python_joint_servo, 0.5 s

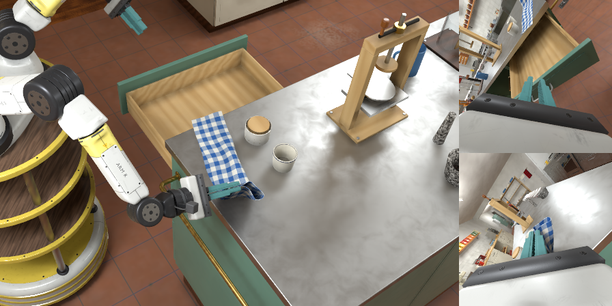R joints 5 53 -21 85 -68 -66 79, 846 -178 995, 75 62 -21, 40 -69 -60, 3. L joints 32 46 -60 121 -97 -97 -56, 375 487 930, 77 -36 -53, -60 -9 -80, 16. Camera 933 -1034 2163, -8 64 -77, 98 19 6
right.servo_j([0.092, 0.932, -0.369, 1.488, -1.186, -1.144, 1.382])
right.gripper.move(0.003)
left.servo_j([0.563, 0.802, -1.045, 2.107, -1.690, -1.691, -0.983])
left.gripper.move(0.016)

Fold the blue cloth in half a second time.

right.servo_j([-0.206, 0.782, -0.418, 1.832, -0.861, -1.090, 0.575])
right.gripper.move(0.000)
